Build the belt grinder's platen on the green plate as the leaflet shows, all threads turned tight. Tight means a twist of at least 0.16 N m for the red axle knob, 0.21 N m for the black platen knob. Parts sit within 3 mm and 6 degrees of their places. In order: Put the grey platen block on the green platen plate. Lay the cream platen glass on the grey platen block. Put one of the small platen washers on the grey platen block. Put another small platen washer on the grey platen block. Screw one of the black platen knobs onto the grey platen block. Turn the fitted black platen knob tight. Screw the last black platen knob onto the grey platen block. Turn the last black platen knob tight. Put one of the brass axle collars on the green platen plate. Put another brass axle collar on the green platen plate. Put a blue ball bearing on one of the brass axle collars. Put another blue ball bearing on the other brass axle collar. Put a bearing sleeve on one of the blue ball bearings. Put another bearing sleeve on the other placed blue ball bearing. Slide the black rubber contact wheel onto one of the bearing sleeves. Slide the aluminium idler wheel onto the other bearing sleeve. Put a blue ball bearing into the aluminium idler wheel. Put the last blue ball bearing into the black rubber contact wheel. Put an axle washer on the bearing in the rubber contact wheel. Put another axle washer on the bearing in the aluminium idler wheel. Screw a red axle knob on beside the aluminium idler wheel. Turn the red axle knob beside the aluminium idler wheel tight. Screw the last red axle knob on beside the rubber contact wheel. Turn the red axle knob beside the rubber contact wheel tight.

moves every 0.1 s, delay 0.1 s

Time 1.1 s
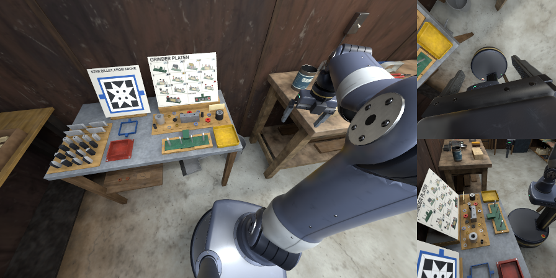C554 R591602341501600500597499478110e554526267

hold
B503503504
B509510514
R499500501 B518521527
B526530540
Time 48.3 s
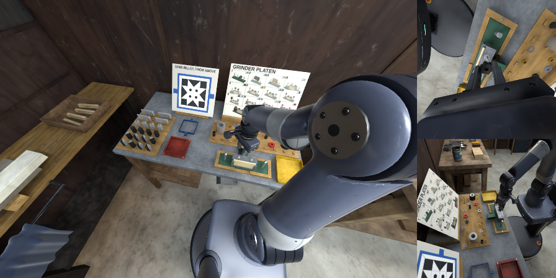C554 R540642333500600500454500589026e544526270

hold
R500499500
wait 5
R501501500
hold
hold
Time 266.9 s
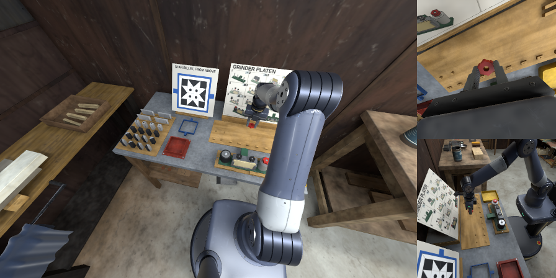C554 R560651377501600501597499476033e552544307

R469489465499479500500
R468489464500478501500
R469489464500478501500
R469489464499478500500
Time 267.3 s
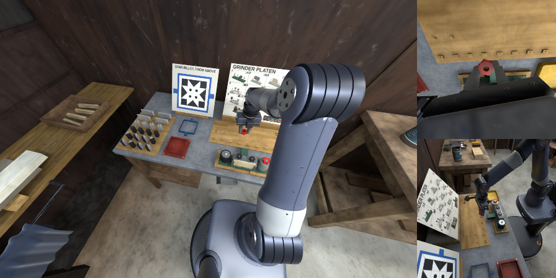C554 R548647364501600501600499505033e547537298

R469489465499478500500
R469490466500479501500
R469490465500479501500
R471490466499479500500
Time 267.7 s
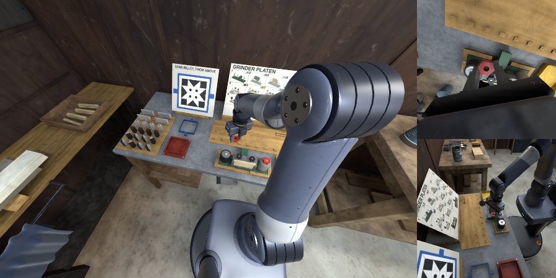C554 R534643349500600501593499538033e542531285

R477491473499483500500
R484494481499488500500
R491496489500493500500
R496498495
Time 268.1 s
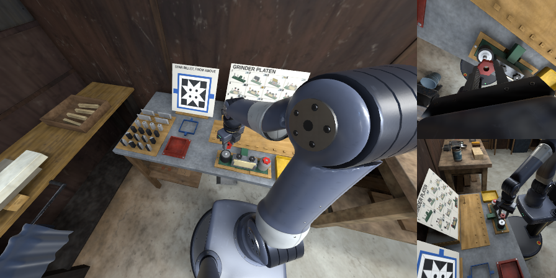C554 R525639338501600500581499558033e540527275

hold
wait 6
R501500500
hold
hold
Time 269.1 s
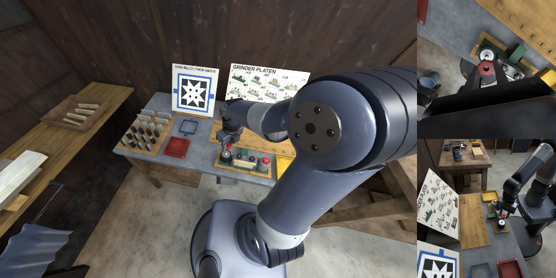C554 R524639338501600501581499559033e539527274

hold
R501507500
R502516500
R502523499
R501525499
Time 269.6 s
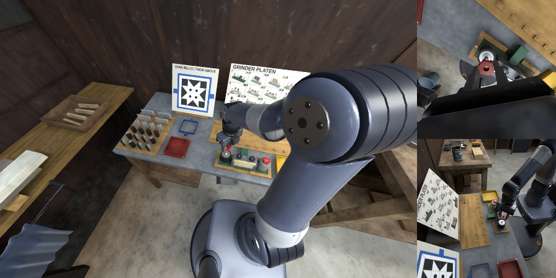C554 R524646338501600500581499559033e538528278

R500520499
R500512499
hold
R501501500
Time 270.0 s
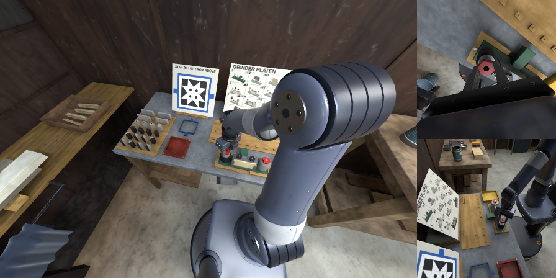C554 R524652338501600501581499559033e537530283

hold
hold
R501502500
R501505500500503501500
R500504500500521501500
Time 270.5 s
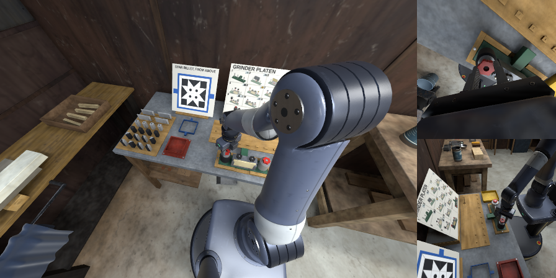C554 R524653338500600500582500557033e537530284

R501501500500540500500
R501501500500549500500
R501501500500552500500
R501501501500551500500
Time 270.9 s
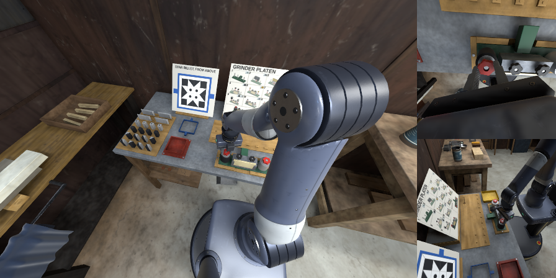C554 R524653338500600500600500493033e537530284

R501501501500550499500
R501501500500551499500
R502501500500552500500
R502501500500551500500
